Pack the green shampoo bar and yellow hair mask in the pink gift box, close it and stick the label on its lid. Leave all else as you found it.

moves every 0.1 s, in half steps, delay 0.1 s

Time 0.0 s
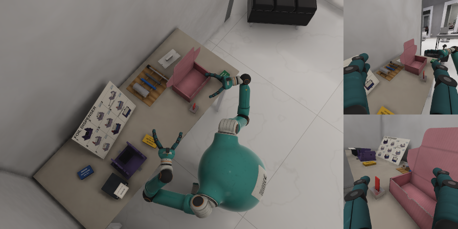C570 R549950464401507486485479597126t500425646i512574647m488574647e609999421 L483902370502507600599516497126t500575645i512426647m488426647e457966295

hold
B500499499
B498496498
B497493496
B495489493
B493485491
B492482489
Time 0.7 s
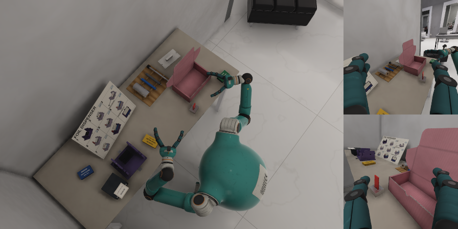C570 R553950467401507487486479597126t500425646i512574647m488574647e613999423 L485902373503507600599516496126t500575645i512426647m488426647e459966299

B490479487
B489475484
B488473483
B486470482
B485468480
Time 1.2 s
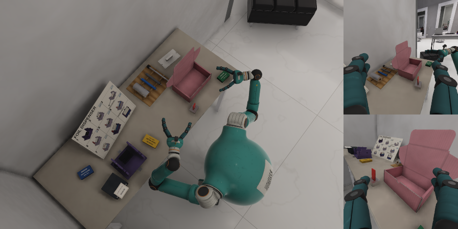C570 R569950477401507492491479597126t500425646i512574647m488574647e627999430 L497902387508507599598516490126t500575645i512426647m488426647e467966314

B484466479
B483465478
B483463477
B483462476
B482461476
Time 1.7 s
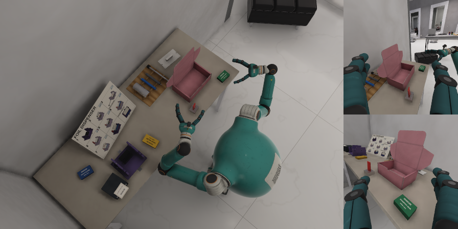C570 R596950491400507500499479598126t500425646i512574647m488574647e649999440 L517902407516507598597516483126t500575645i512426647m488426647e480966336

B482462476
B482462476
B482462476
B482462477
B483463477
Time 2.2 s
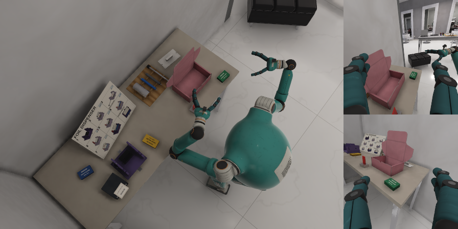C570 R627950504401507509507479597126t500425646i512574647m488574647e676999448 L541902428525507597595516474126t500575645i512426647m488426647e498966361

B484465478
B485467479
B485469481
B486471482
B488474484
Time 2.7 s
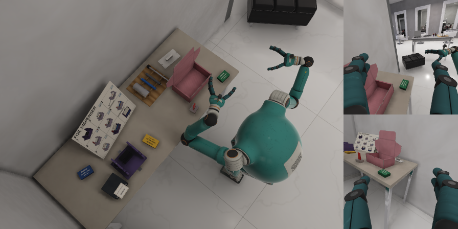C570 R656950514402507517515479597126t500425646i512574647m488574647e700999454 L564902445533507594593516466126t500575645i512426647m488426647e516966381

B490477485
B491480487
B492483489
B494486492
B496490494
